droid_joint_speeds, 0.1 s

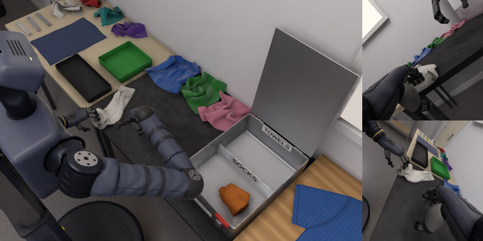R joints 57 33 -82 115 54 -56 11, 405 19 914, 0 0 -100, 33 94 0, 50, tips 15 14 124, 21 80 125, 4 79 125, -13 80 121, -28 82 109. L joints -25 62 -50 123 -68 -54 111, 307 252 808, 48 -3 -88, -87 6 -48, 53, tips 15 -13 124, 21 -81 125, 4 -81 125, -12 -81 122, -27 -82 109. Torso joints 762. Base. Camera -26 -738 2062, 41 46 -79, 73 -68 -1

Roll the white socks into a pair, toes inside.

[0.00, 0.00, 0.00, 0.00, 0.00, 0.00, 0.00, 0.47, 0.000, 0.000, 0.000, 0.000, 0.000, 0.000, 0.000, 0.000, 0.000, 0.000, 0.000, 0.000, 0.000, 0.000, 0.000, -0.12, -0.32, -0.11, -0.45, -1.06, -0.37, 0.64, 0.47, 0.000, 0.000, 0.000, 0.000, 0.000, 0.000, 0.000, 0.000, 0.000, 0.000, 0.000, 0.000, 0.000, 0.000, 0.000, 0.000, 0.000, 0.000, 0.00]
